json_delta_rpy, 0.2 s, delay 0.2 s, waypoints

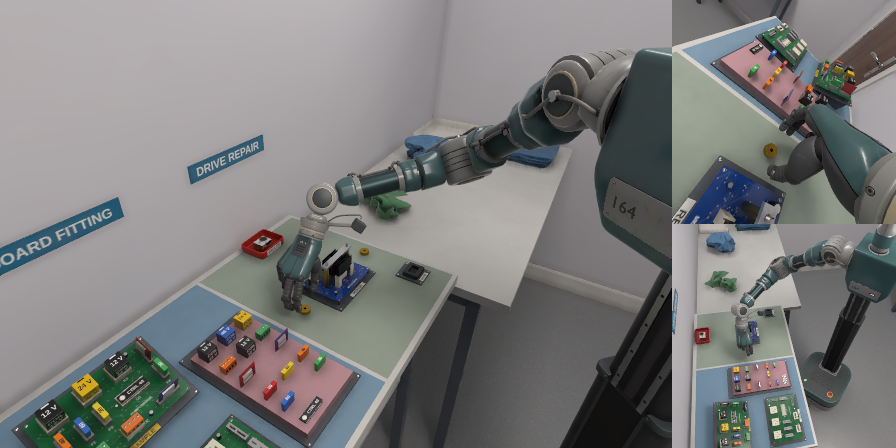R 438 -391 51, 0 -1 -100, 69 73 -1, 58, tips 15 10 125, 24 83 126, 7 84 126, -10 40 66, -21 39 60. Base. Camera 542 304 681, -21 -82 -53, -97 24 1

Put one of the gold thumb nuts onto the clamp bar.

{"arm": {"position": {"x": -0.8, "y": 0.5, "z": -6.3}, "rotation": {"roll": 0.1, "pitch": 0.0, "yaw": 2.0}, "grip": 0.61, "thumb": {"thumb_x": 0.1, "thumb_y": -0.5, "thumb_z": 0.0}, "index": {"index_x": 0.0, "index_y": 0.6, "index_z": 0.0}, "middle": {"middle_x": 0.0, "middle_y": 0.4, "middle_z": 0.0}, "ring": {"ring_x": 0.0, "ring_y": 0.2, "ring_z": 0.0}, "little": {"little_x": 0.5, "little_y": -0.1, "little_z": -0.9}}, "base": {"forward": -0.4, "left": 0.4, "turn_left": 0.0}}
